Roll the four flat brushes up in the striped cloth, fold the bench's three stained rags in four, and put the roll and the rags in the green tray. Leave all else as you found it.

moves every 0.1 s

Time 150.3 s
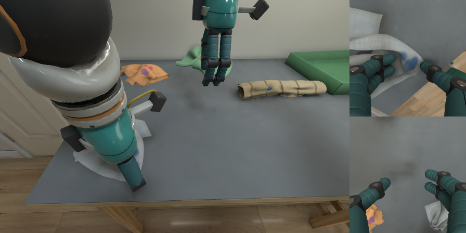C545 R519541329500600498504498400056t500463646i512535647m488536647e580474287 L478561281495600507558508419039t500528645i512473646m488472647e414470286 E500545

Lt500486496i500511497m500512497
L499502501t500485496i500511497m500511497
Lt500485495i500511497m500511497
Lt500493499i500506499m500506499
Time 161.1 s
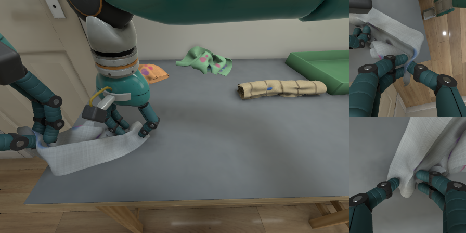C545 R476562303494600501403493524028t500478644i512522646m488524647e552494284 L451540280500600500467500406000t500505643i512492645m488493645e387445269 E500545

Rt500505499i500496499m500494498
R501504500t500513496i500489497m500489496
Rt500516494i500487496m500487496
Rt500516494i500487496m500489497
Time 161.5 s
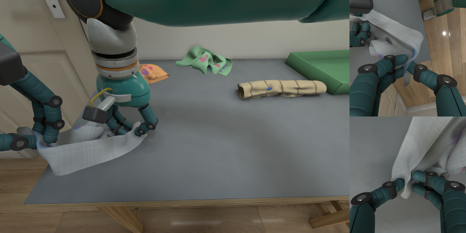C545 R476562303494600501403494524007t500490641i512514644m488513643e552494284 L451540280500600500467500406000t500505643i512492645m488493645e387446269 E500545

Rt500509497i500491498
Rt500503500i500494500m500497500
Rt500499502i500497501m500500501
Rt500498502i500498501m500501501
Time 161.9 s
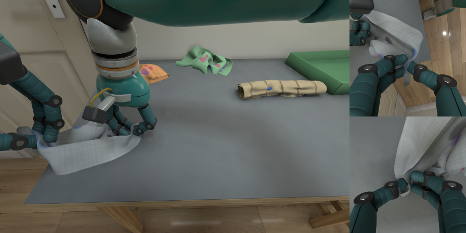C545 R476562303493600501403493524004t500491642i512512644m488511644e552494284 L451540280500600500467500406000t500505643i512492645m488493645e387445269 E500545

Rt500497502i500499501m500501501
Rt500497502i500500501m500502501
Rt500497502
Rt500497501i500501501m500502501
Rt500498501
Rt500504499i500496500m500497500
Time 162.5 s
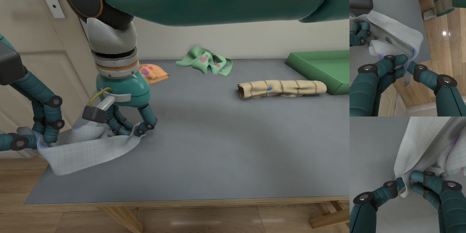C545 R476562303493600501403493524008t500488643i512512645m488514645e552494284 L451540280500600500467500406000t500505643i512492645m488493645e387445269 E500545

Rt500511496i500491498m500491497
Rt500516492i500486495m500486494
Rt500515493i500486495
Rt500514493i500486495m500489496
Ri500486495
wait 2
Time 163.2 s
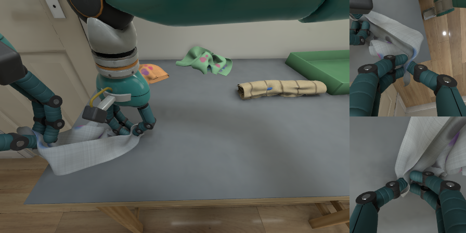C545 R476562303493600501403493524001t500492643i512511645m488509645e552494284 L451540280500600500467500406000t500505643i512492645m488493645e387445269 E500545

R504498500500501498500i500486495m500489495 L500498501
R507494501500503497500t500515493 L499496502
R507491502500504498500i500486495 L499495503
R506490502499503498500 L499495502
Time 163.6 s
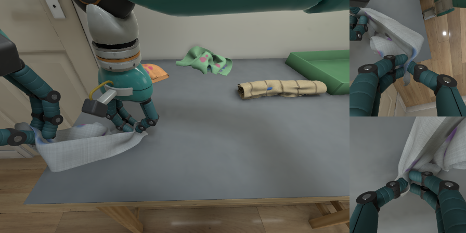C545 R479559303496600501404496528000t500492643i512510645m488509645e553492285 L451539281500600500467500406000t500505643i512492645m488493645e386445268 E500545

R506491501499503498500t500515492i500486494m500488495 L500496502
R506491501499504498500i500485494 L499496502
R507490502499504498500 L499496502
R507489502500503498500t500516492 L499495503500501500500
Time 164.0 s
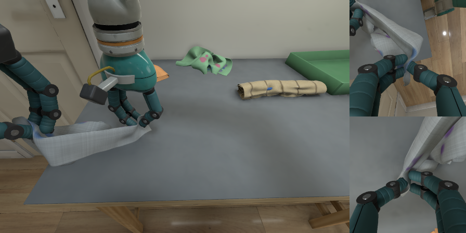C545 R482555304499600500406499533000t500492643i512509645m488509645e554490285 L451537282500600500466500406000t500505643i512492645m488493645e386444268 E500545

R508487501500504498500 L502493505500502500500
R510483501500505499500 L504490507500504500500
R511481501500505500500 L505489508500505500500
R511481501500505500500 L505489508500505500500
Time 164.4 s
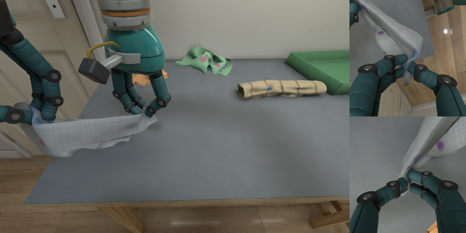C545 R486547304500600500408500540000t500492643i512509646m488509645e558487287 L452532285500600500461500408000t500505643i512492645m488493645e387442268 E500545

R510482501499504500500m500487494 L505490508500505500500
R509481501499504500500 L505490508500505500500
R510481501500505500500 L505489509500505500500
R510481501500505500500 L505489509500505500500
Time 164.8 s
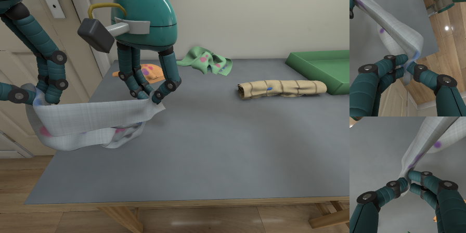C545 R490539304499600500411499546000t500492644i512509646m488509645e563483288 L455528289500600500454500411000t500505643i512492645m488493645e389440269 E500545

R510481501500505499500 L505490508500505500500
R510481501500505499500e509487502 L505490508500505500500
R510481500500505500500 L505490509500505500500
R510481501500505500500 L505489509500505500500
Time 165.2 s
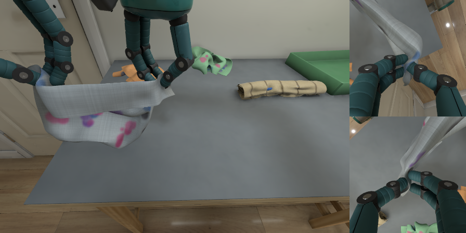C545 R495530305500600501415500552000t500492644i512509646m488509645e567478288 L457523293500600500447500415000t500505643i512492645m488493645e391438270 E500545

R511482501499505500500 L505490508500505500500
R511481502500505500500 L506489508500505500500e506493503
R512482501500504500500 L509488508500504500500e509492504
R515484502500503500500 L512488508500503500500
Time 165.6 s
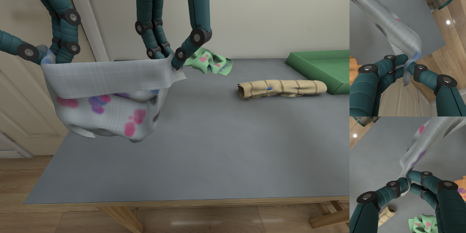C545 R500522305500600500419499558000t500492643i512509646m488509645e571475289 L460518296500600500442500419000t500505643i512492645m488493645e393435271 E500545

R516484502500503500500 L514487509500503500500
R516487502499503499500e513485499 L514488508500503500500
R515485502499503499500e514479500 L513487508500503500500
R515484502500504500500e515482498 L513487508500503500500
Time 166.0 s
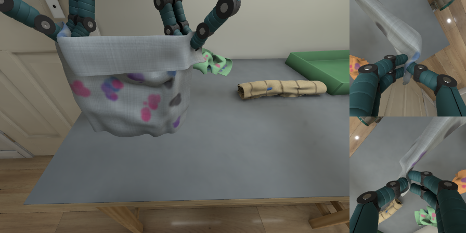C545 R507515306500600500421500562000t500492643i512509646m488509645e577468288 L466513300500600500438500421000t500505643i512492645m488493645e398433274 E500545

R516486502500504500500 L513488508500504500500
R516484503500503500500 L514486508501504500500
R515485502500503500500 L514487508500503500500
R515485502500503500500 L513487508500503500500
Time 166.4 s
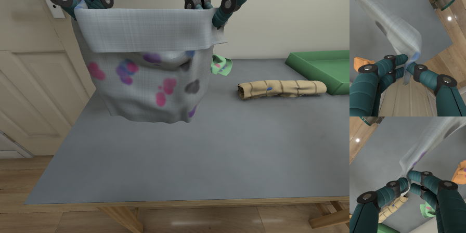C545 R513509307500600501425499566000t500492643i512509646m488509645e583464287 L472507304500600500434500425000t500505643i512492645m488493645e404432276 E500545

R516485502500503499500e513484496 L513487508500503500500
R516485502499503499500e514478495 L514487508500503500500
R516484502500503500500e513482494 L514487508500504500500
R515485502500503500500i500485493 L512488508
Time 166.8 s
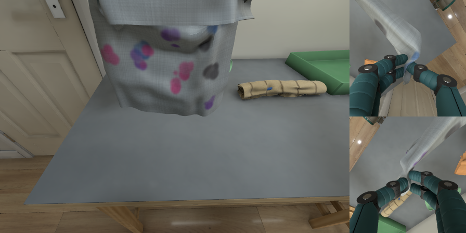C545 R520502308500600501428500569000t500492643i512510646m488509645e589457284 L478501307500600500430500428000t500505643i512492645m488493645e410430278 E500545

R509492501 L507493505500502500500
R503498500
hold
hold
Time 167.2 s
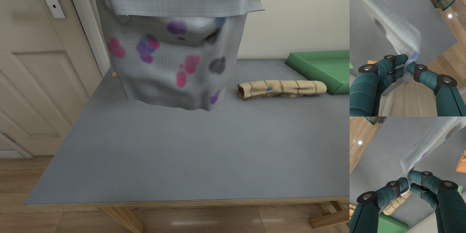C545 R522500308500600500429500570000t500492643i512510646m488509645e591456284 L480500308500600500430500429000t500505643i512492645m488493645e412429279 E500545

E501499
E501486
E500461
L499500500 E500435
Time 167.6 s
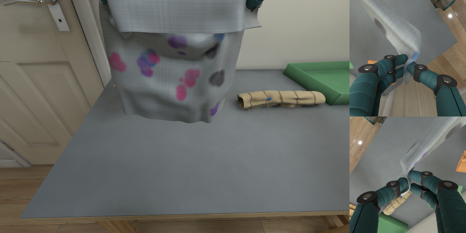C540 R522502307500600500429500570000t500492643i512510646m488509645e591457282 L480502307500600500429500429000t500505643i512492645m488493645e412431278 E500540

E500425
E500438
hold
hold
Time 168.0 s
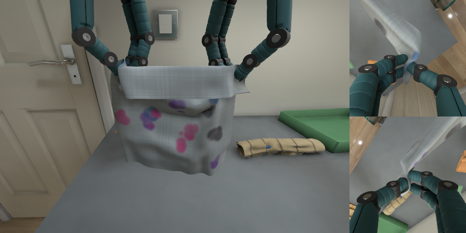C526 R522507305500600500429500570000t500492643i512510646m488509645e591463281 L480507305500600500429500429000t500505643i512492645m488493645e412436276 E500526

hold
hold
hold
hold
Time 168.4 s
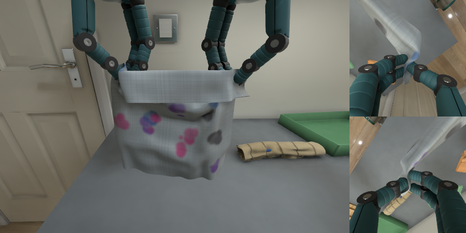C525 R522508305500600500429500570000t500492643i512510646m488509645e591463280 L480507305500600500429500429000t500505643i512492645m488493645e412437276 E500525

hold
hold
hold
hold
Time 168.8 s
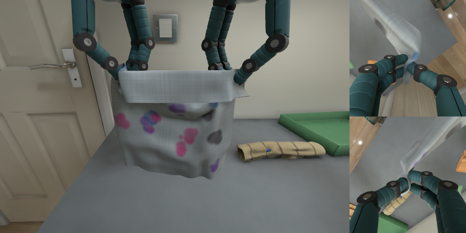C525 R522508305500600500429500570000t500492643i512510646m488509645e591463280 L480507305500600500429500429000t500505643i512492645m488493645e412437276 E500525

R505503493 L504503492
R509506485 L508506484
R512507481 L511507482
R512507481 L511507482
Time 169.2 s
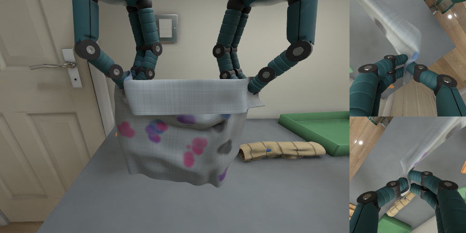C525 R525510299500600500429500570000t500492643i512510646m488509645e595464279 L484510299500600500429500429000t500505643i512492645m488493645e413437277 E500525

R511507482 L510507481e507496501
R511507482 L510507481
R511506482 L510506481
R511506482 L510506482
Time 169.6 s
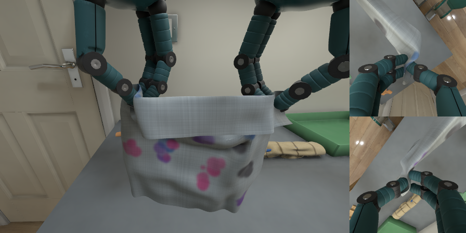C525 R530513291500600500429500570000t500492643i512510646m488509645e601465275 L488512291500600500430500429000t500505643i512492645m488493645e416435278 E500525

R511507482 L510507482
R510507483 L510507483
R507508492 L506508492
R503510502 L502510501
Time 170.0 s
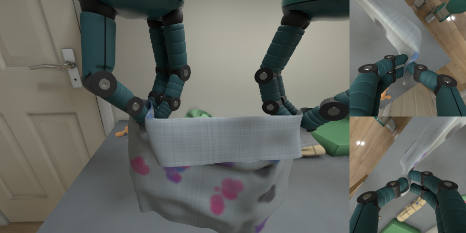C525 R533516286500600501429500570000t500492643i512510646m488509645e606467272 L491516286500600500430500429000t500505643i512492645m488493645e419436279 E500525

R500511507 L499511506
R499510507 L499511507
R500510507 L499511507
R500510507500501500500 L499511508
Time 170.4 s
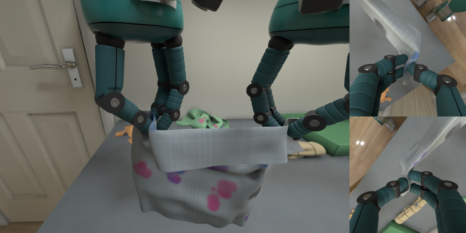C525 R533520289500600500429500570000t500492643i512510646m488509645e606469272 L491520289500600500430500429000t500505643i512492645m488493645e420439280 E500525

R500510510 L499510510500499500500e503503502
R500509513500501500500 L499509512500498500500e503503502
R500508514500502500500 L499508514
R500508514500502500500 L499509514500498500500
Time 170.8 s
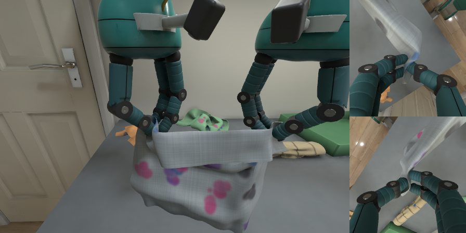C525 R533524294500600500431500572000t500492643i512510646m488509645e605472273 L491524295500600500431500428000t500505643i512492645m488493645e421441281 E500525

R500509514500502500500 L499509514
R500509514500502500500 L500509514500498500500
R500508514501502500500 L499509513500498500500
R500508514501502500500 L499509513501498500500
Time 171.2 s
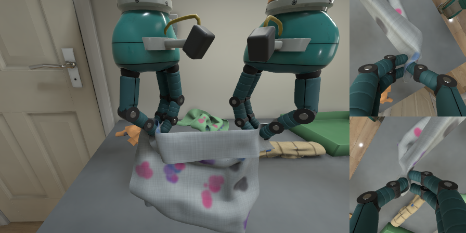C525 R533528301500600500433500574000t500492643i512510646m488509645e603474274 L491528300500600500433500425000t500505643i512492645m488493645e422445283 E500525

R500509514500502500500 L500508514501498500500
R500509514 L500509514500498500500
R500508513500502500500 L499509513
R500508513 L499508513500498500500
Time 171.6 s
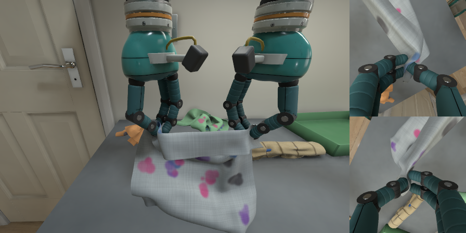C525 R533532306500600499435501576000t500492643i512509646m488509645e601476275 L491532306500600500435500424000t500505643i512492645m488493645e424448284 E500525

R500507514501502500500 L500507514
R500506514501502500500 L500506514500498500500
R500505514500502500500 L499505514
R500505515500502500500 L499505514501498500500
